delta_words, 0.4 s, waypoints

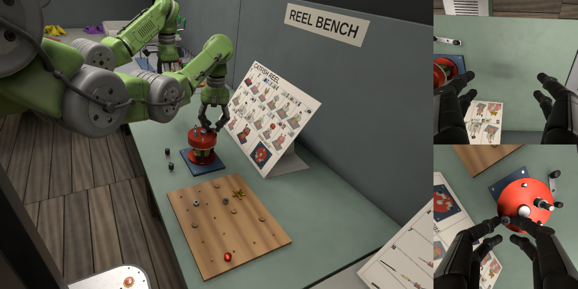R 13 457 768, 0 100 0, -100 0 2, 15, tips 19 -15 147, 18 15 147, -18 14 146, -18 -14 146. L -163 385 949, 0 100 0, -43 0 90, 108, tips 18 62 147, 18 -62 146, -18 -62 147, -18 62 147. Base. Camera 588, 3 57 82, 100 -6 0

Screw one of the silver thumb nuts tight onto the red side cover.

R right 13 near 5 cw 45 close 15t500519491i500473486m500477489r500524489 L right 0t501500500i500500501m500500500r500501500 B500500500
